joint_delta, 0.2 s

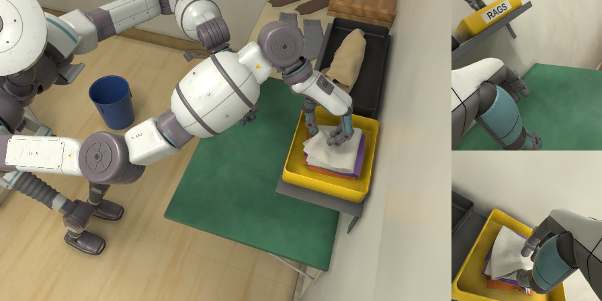R joints 137 0 -59 45 39 -94 43, 1000 47 1203, 8 -10 -99, 98 -18 10, 26, tips 21 35 153, 30 81 154, 6 82 154. L joints 110 66 -61 117 80 -58 21, 729 211 988, 13 -19 -97, -82 53 -21, 75, tips 21 -10 153, 30 -106 154, 5 -106 154. Torso joints 289. Base. Camera 962 -535 1918, -19 53 -83, 95 32 -1

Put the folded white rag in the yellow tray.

R508496506493507487494499t500500500i500500500m500500500 L500500500500500500500501t500500500i500500500m500500500 B500500500
